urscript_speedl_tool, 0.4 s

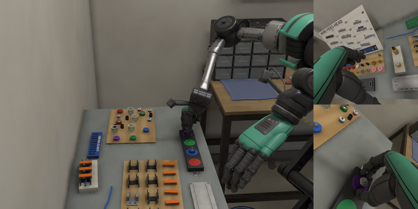R 117 792 1290, -1 100 -1, -16 0 99, 30, tips 14 24 124, 24 70 126, 6 69 125, -10 40 66, -21 39 59. L 194 506 655, 0 100 0, 90 0 44, 96, tips 15 12 123, 21 -106 124, 4 -106 125, -13 -107 122, -28 -104 102. Base. Camera 827, 0 47 89, 100 0 0

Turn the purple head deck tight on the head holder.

speedl(in_tool([0.001, 0.003, 0.001, 0.00, -0.01, -1.98]), a=5) # right
rq_move(176) # right
set_thumb([0.000, 0.000, 0.000]) # right
set_index([0.000, 0.000, 0.000]) # right
set_middle([0.000, 0.000, 0.000]) # right
set_ring([0.000, 0.000, 0.000]) # right
set_little([0.000, 0.000, 0.000]) # right
speedl(in_tool([0.000, 0.000, 0.000, 0.00, 0.00, 0.00]), a=5) # left
rq_move(0) # left
set_thumb([0.000, 0.000, 0.000]) # left
set_index([0.000, 0.000, 0.000]) # left
set_middle([0.000, 0.000, 0.000]) # left
set_ring([0.000, 0.000, 0.000]) # left
set_little([0.000, 0.000, 0.000]) # left
set_base([0.000, 0.000, 0.000])
